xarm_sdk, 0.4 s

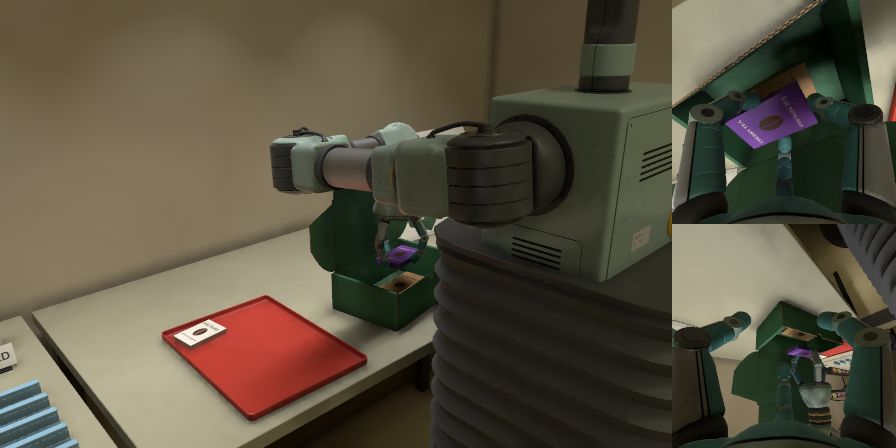R 338 -299 949, 29 38 -88, -28 91 30, 84, tips 0 -50 147, 43 25 146, -43 25 147. L 454 -62 891, -1 0 -100, -18 98 0, 61, tips 0 37 146, 34 -19 146, -35 -19 146. Base. Camera -340 762 1367, 72 -60 -33, -65 -76 -3
right.set_servo_cartesian([337.8, -299.0, 949.4, 160.8, 21.9, -170.5])
right.set_gripper_position(501)
right.move_thumb(0.0, -49.8, 146.6)
right.move_index(43.0, 25.0, 146.4)
right.move_middle(-43.3, 25.4, 146.9)
left.set_servo_cartesian([454.1, -62.1, 891.1, 179.8, -0.4, -169.7])
left.set_gripper_position(365)
left.move_thumb(0.0, 37.4, 145.9)
left.move_index(33.7, -18.7, 146.2)
left.move_middle(-34.9, -18.8, 146.3)
base.move(0.0, 0.0, 0.0)

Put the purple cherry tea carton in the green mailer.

right.set_servo_cartesian([337.9, -298.6, 949.6, 160.9, 21.8, -170.5])
right.set_gripper_position(503)
right.move_thumb(0.0, -49.7, 146.5)
right.move_index(42.9, 25.1, 146.9)
right.move_middle(-43.2, 25.4, 147.0)
left.set_servo_cartesian([454.0, -60.3, 875.8, 180.2, 0.0, -169.8])
left.set_gripper_position(277)
left.move_thumb(0.0, 32.7, 144.9)
left.move_index(20.9, -15.3, 143.2)
left.move_middle(-22.0, -14.5, 143.3)
base.move(-0.1, 0.0, 0.0)
